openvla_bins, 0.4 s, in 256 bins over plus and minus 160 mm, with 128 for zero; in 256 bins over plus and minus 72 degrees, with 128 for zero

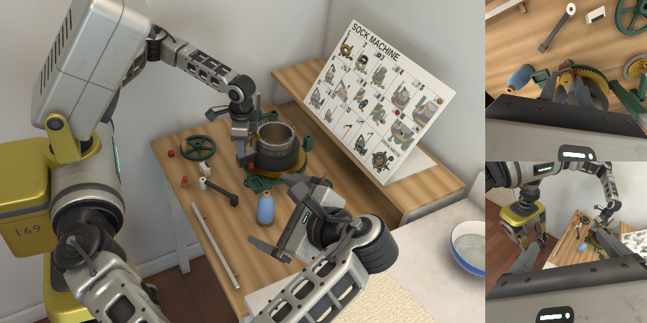R 51 82 769, -55 -12 83, 48 -86 19, 110. L -3 -38 1333, 0 72 69, 11 -69 71, 33. Base. Camera 1061, 0 -72 -69

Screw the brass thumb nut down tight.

128 128 128 128 128 128 255 128 128 128 128 83 85 76 128 128 128
